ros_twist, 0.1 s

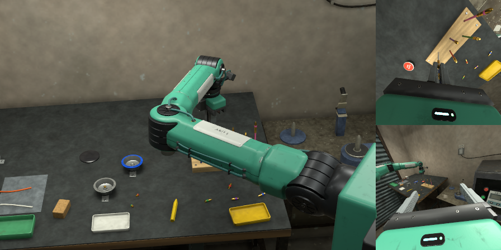R 467 -105 393, 29 96 -7, 96 -28 4, 110. L 451 752 145, 1 0 -100, -43 -90 -1, 7. Camera -932 -113 1280, 68 47 -57, 54 -84 -4

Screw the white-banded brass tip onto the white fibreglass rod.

right_twist: {linear: {x: 0.000, y: 0.000, z: 0.000}, angular: {x: 0.00, y: 0.00, z: 0.00}}
right_gripper: {position: 0.110}
left_twist: {linear: {x: 0.000, y: 0.000, z: 0.000}, angular: {x: -0.02, y: 0.01, z: -2.19}}
left_gripper: {position: 0.000}
